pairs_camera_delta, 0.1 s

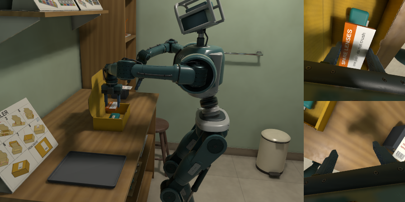R -126 -108 1721, -38 85 36, -57 -52 64, 86. L -225 22 1506, -1 94 33, 100 4 -8, 58. Base. Camera 649, 2 -94 -34

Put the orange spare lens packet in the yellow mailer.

R: position x=+0 y=+0 z=+0 | L: position x=-1 y=+34 z=+18 rotation rx=+0.3 ry=-0.2 rz=+0.1 grip=-5 | base forward=+0 left=+0 turn_left=+0.0
